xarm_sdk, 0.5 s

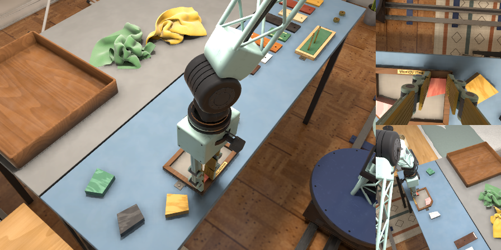R 457 681 44, 0 0 -100, 9 100 0, 36. Camera 224 1064 799, 38 -51 -77, -80 -60 0
arm.set_servo_cartesian([457.0, 680.6, 44.0, 179.9, 0.1, 174.8])
arm.set_gripper_position(172)

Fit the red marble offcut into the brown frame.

arm.set_servo_cartesian([457.1, 680.3, 43.6, 179.8, 0.1, 174.8])
arm.set_gripper_position(226)
